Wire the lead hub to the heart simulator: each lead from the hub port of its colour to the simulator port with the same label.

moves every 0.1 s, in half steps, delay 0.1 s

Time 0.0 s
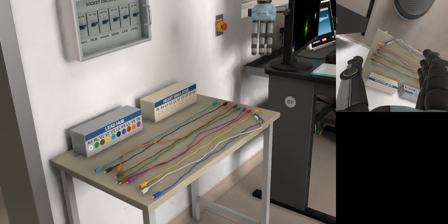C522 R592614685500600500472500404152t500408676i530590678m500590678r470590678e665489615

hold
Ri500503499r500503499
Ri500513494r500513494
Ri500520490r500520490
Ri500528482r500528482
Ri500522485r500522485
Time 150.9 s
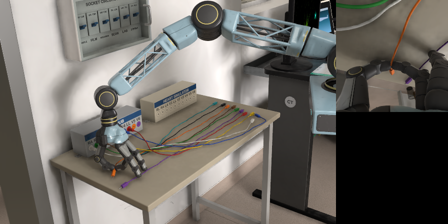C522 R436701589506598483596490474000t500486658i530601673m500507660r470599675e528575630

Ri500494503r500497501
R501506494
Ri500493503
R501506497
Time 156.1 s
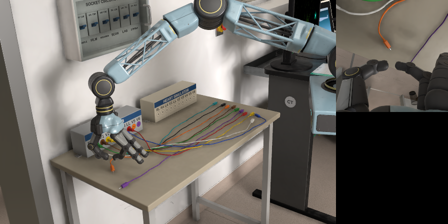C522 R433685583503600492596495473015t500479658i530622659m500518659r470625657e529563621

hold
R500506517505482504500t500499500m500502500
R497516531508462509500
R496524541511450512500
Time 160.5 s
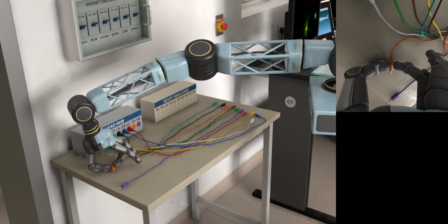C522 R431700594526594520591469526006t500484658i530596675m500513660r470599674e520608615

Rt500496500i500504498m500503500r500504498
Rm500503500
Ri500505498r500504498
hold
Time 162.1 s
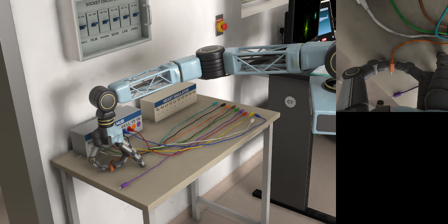C522 R430701594500600497596501527013t500480658i530617663m500517660r470616663e533619649

Rt500505500i500507494m500495500
hold
Rt500505500m500495500r500503498
Rt500500499i500500499m500498499r500501500
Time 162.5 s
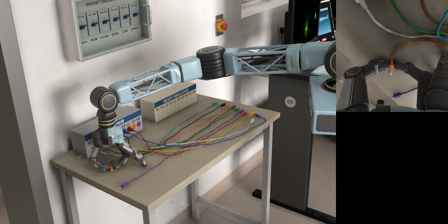C522 R430702594499600496596502527008t500483658i530624658m500514660r470623657e533619650

Rt500502498i500498502m500494496r500496504
Rt500504496i500494505m500491494r500493506
Ri500490508r500492507
Rt500506497m500491496r500492506
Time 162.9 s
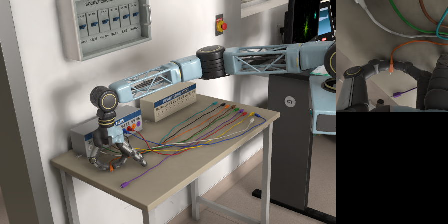C522 R430702594499600496596502527007t500483658i530623659m500513660r470622660e533619650

Ri500492506r500492506
Ri500492506r500492506
Ri500492506r500492506
hold
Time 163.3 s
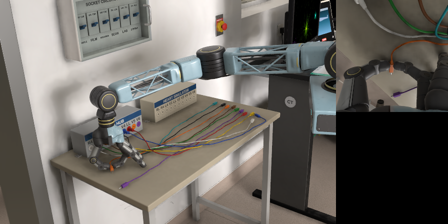C522 R430701594500600496596501527006t500484657i530620661m500513660r470617663e533619649

Ri500492506m500491495r500492506
R497500499t500510495m500484491
R497492499t500513492i500492506m500479487r500492506
R500478500498502504500i500492506r500493505
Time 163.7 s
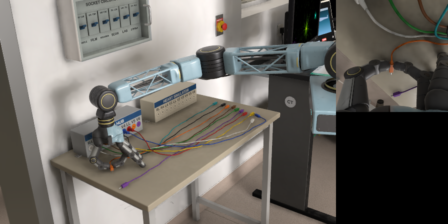C522 R430701594500600496596501527005t500484657i530617663m500513659r470614666e533619649

R501462502498506504500t500514492i500492505
R506442508497520502500i500492505e507476522
R510430518494540499500i500492505e511474527
R518430527492556496500i500492505e521476539
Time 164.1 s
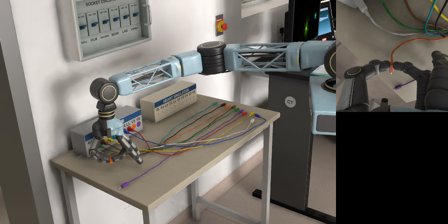C522 R431690596498600494599502513004t500484657i530606671m500512659r470606672e535614653

R524434539491562494500i500492504e527474547
R532444548491564494500e536482558
R536454558491566494500e542486563
R541466561489566495500i500496502e549490569
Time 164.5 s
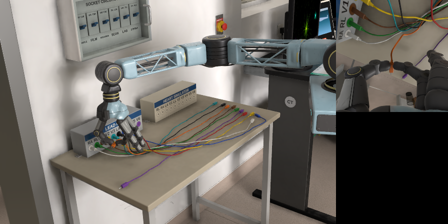C522 R437679604498599490595499469004t500484657i530598675m500512659r470606672e542610665

R542474566488566493500e553496568
R541482569490564492500e555500564
R541488569490564492500e556498561
R541498569491564494500e560506561
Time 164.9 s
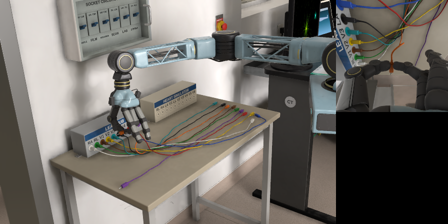C522 R445675618496599484571492430004t500484657i530595676m500512659r470606672e553609678

R541498571491566494500e565508560
R541502571491566494500e564510556
R541510571490566492500e561512551
R536514572490564492500e563514547
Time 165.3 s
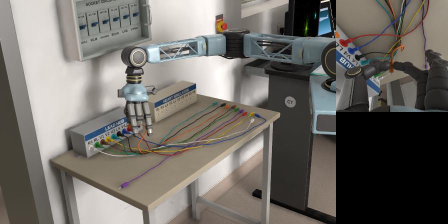C522 R453675630492598482537486408004t500484657i530595677m500512659r470606672e563610687

R535518573491564494500e563516544
R532524573491564494500e557514539
R528530570493564493500e557516534
R520536569493566493500e547520526
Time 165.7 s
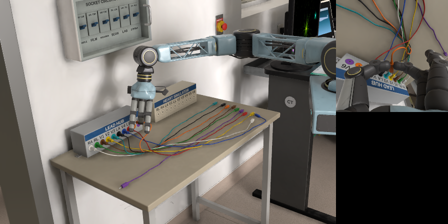C522 R459679644487597480493479402004t500484657i530595677m500512659r470606672e576613696

R513542566491566494500e541524521
R506550559492558496500e532528515
R496550551495546496500e519526507
R490546536498528497500
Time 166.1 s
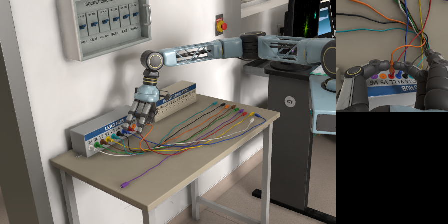C522 R461688657483597482452475416004t500484657i530595677m500512659r470606672e584618701

R487536523499514498500
R489522512
R491508508
R493500504
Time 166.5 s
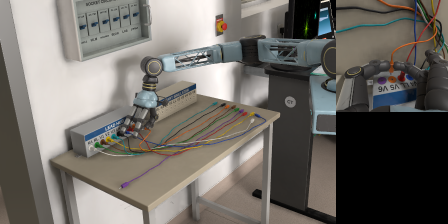C522 R459695662482597482444475421004t500484657i530595677m500512659r470606672e584621700

hold
hold
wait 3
Re498486501
Re498454504
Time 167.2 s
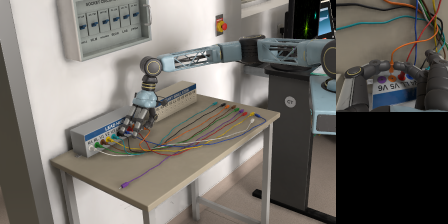C522 R458694662482597482444475421004t500484657i530595677m500512659r470606672e584621700

R499498498e495430503
Re490418499
Re491420497
Re491422494
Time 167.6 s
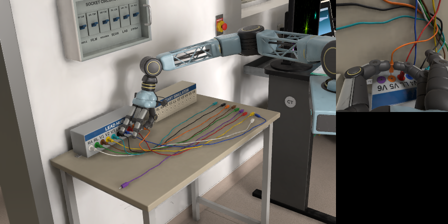C522 R458694662482597483444475421004t500484657i530595677m500512659r470606672e582610700

hold
hold
hold
R499500498
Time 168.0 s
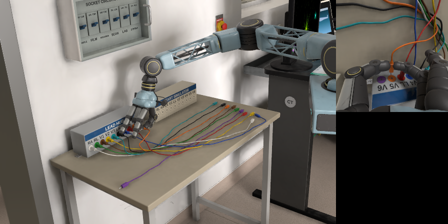C522 R458694662482597482444475421004t500484657i530595677m500512659r470606672e581605700

hold
Re467344465
Re467340465
hold
hold
Re460324459
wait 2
R499500498
Re457314454
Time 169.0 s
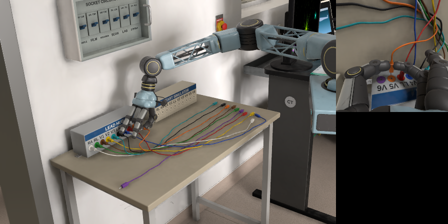C522 R458694662482597482444475421004t500484657i530595677m500512659r470606672e581605700

Re457314454
Re472362473
hold
hold
R502500499
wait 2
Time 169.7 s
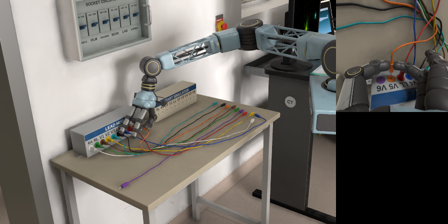C522 R458695662482597482444475421004t500484657i530595677m500512659r470606672e581605700

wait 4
R497500499499498503500
R496498501497498502500
R493498504495498503500
R492498506
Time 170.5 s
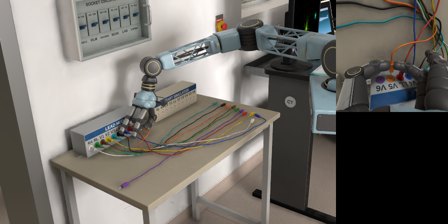C522 R457694662481596481445474421004t500484657i530595677m500512659r470606672e581606700

R492500506
R492498506
R494500506
R496500505
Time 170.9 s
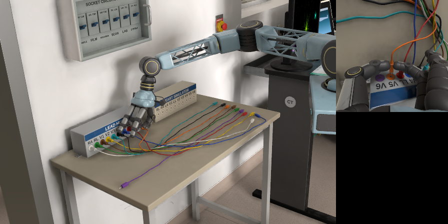C522 R456694663480596480446472421004t500484657i530595677m500512659r470606672e581607700

R495500503
hold
R497498502
R497498502
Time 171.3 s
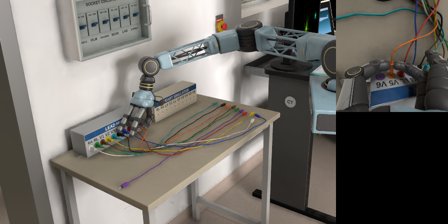C522 R455694664480596480446472421004t500484657i530595677m500512659r470606672e580607699

R495500503
hold
R497500502
hold
hold
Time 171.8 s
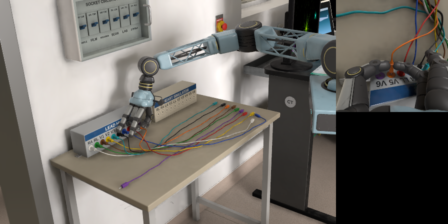C522 R454694664480596480446472421004t500484657i530595677m500512659r470606672e580607699

hold
hold
R498500504
R496500505
R493500507
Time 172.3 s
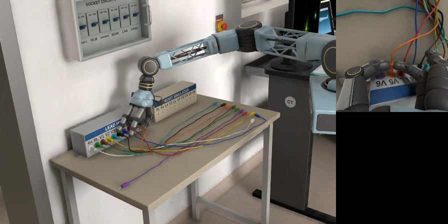C522 R454694664480596480446472421004t500484657i530595677m500512659r470606672e580607699

R490500509
R490500509
hold
hold
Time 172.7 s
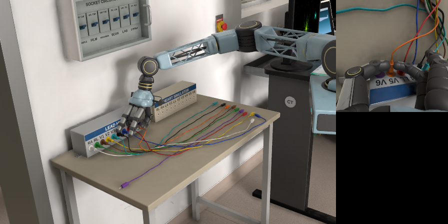C522 R453694665479596480447472420004t500484657i530595677m500512659r470606672e579607699

Rt500512493m500482491r500502499
R494498506t500505497m500492496r500501499
R497498502t500499500m500499500r500501500
R500498500m500500499r500499501
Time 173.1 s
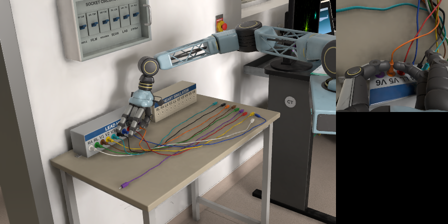C522 R453694665479596481447472420005t500484657i530595677m500512659r470606672e580607699

R502500499t500499500m500500499r500502499e497508502
R503500498t500499499m500500499r500499501
R504502492t500498499m500501499
R507504486
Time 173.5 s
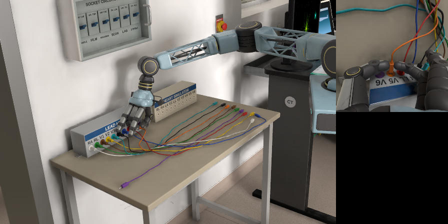C522 R454694664480596480446472420009t500482657i530595677m500515660r470606671e580608699

R508502483503498505500t500499500
R510500486508496512500t500502501i500530480m500499501r500517487
R509498492507496510500t500505501m500497501r500519485
Rm500496501r500517486
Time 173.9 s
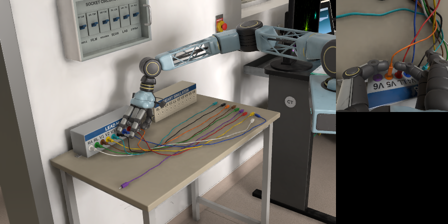C522 R455695661476595483449472419010t500482657i530608669m500515659r470612667e583606701

R498500501501500502500t500505500m500495500
Rt500504500m500495500
R498496504t500499500m500495500
R494494506t500502499i500499501m500496498r500499501
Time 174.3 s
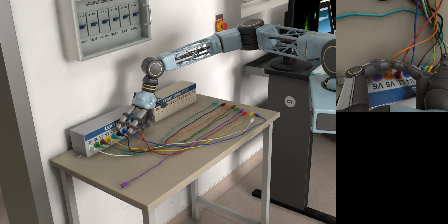C522 R455695661474595484449473418000t500486658i530624657m500510660r470624657e583606701

R490496509t500505497i500493506m500493495r500495505
R486498512t500507497m500492495r500493506
R482498517t500505497i500492506m500495497r500492506
R479496519t500505497i500492506m500494497r500492506e488508496
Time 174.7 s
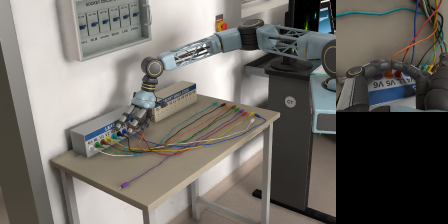C522 R454694662475595484449473419000t500486658i530619662m500508659r470620661e582606700

R481496518t500506497i500492506m500493497r500492506
R481496515i500492505m500492496r500492505
R487496509i500492505r500492505
R495498503t500507496i500493504m500491495r500493505
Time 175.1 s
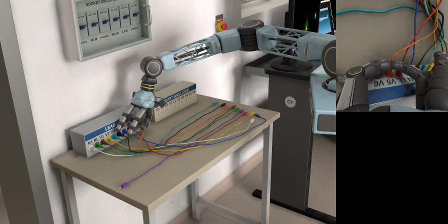C522 R454694663475595483449472419000t500486658i530611668m500508659r470611667e582607700

R498500501t500508496i500493504m500490495r500493504
R500500500t500508495i500493504m500489494r500493504
R500500500
Rt500509495i500495503m500488493r500495502
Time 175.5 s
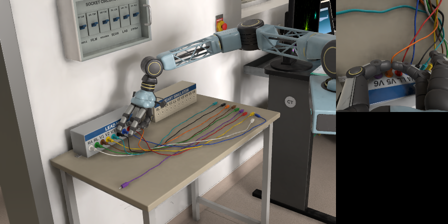C522 R454694663475595484449472419000t500486658i530602672m500508659r470602673e582606701

Ri500495502r500495502
hold
hold
R501500497t500508495i500502499m500489494r500501500
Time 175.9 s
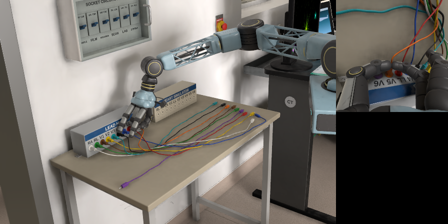C522 R454694663475595484449472419000t500487658i530596676m500508659r470597675e582606701

R502498496t500502497i500513494m500498497r500512494
R505490497t500495500i500519489m500507500r500520488
R511482495t500493500i500521487m500510501r500521486
R512472485500498500500t500492501i500516489m500511502r500516489e508486504
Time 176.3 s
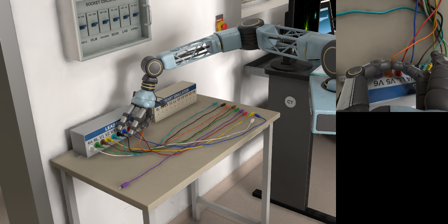C522 R455693662475595484449473418002t500485658i530609669m500510659r470610668e583605701

R510466472502494499500t500496500i500512490m500506501r500511492e500486500
R505466446502482499500r500506495
R499470423504468499500i500505496
R495476400507454500500i500503497e456484474
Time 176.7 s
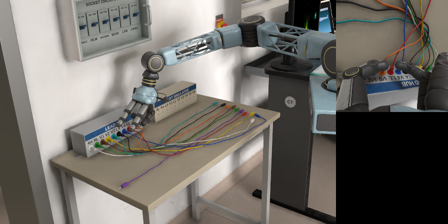C522 R457687655476596483456473414015t500480658i530620661m500518660r470623659e583602701

R491482383510444501500i500505496r500504496e442490464
R486490372512438499500i500502498e427498453
R484494369512436499500e423500446
R482498365511436498500e420500438
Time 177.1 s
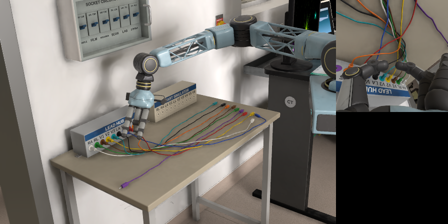C522 R455683632483597482493480402015t500479658i530624657m500518660r470622660e572600694

R484502366511436498500e417502431
R482502365510436501500e414502423
R482502365510436501500e419502419
R483504367510436501500e418500411
